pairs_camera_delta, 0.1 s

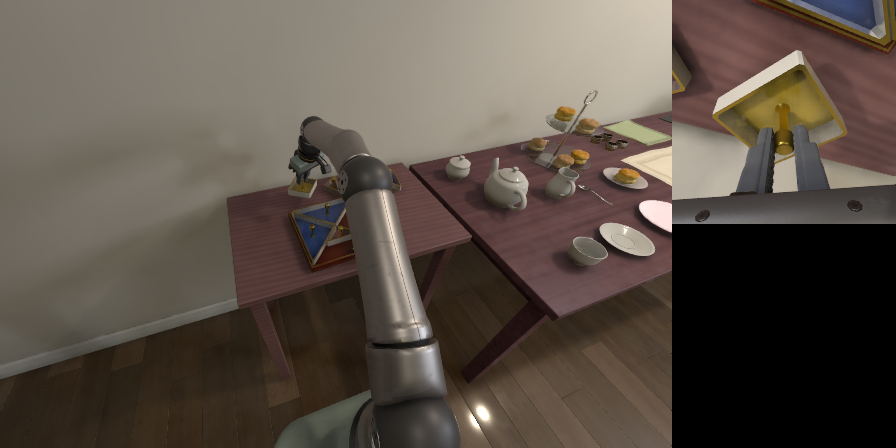R -120 -157 973, -25 50 83, -68 52 -52, 15. Camera 669, 0 -71 -70

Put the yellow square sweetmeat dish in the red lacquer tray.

position x=+30 y=-3 z=-37 rotation rx=+0.0 ry=+1.1 rz=+1.1 grip=-14
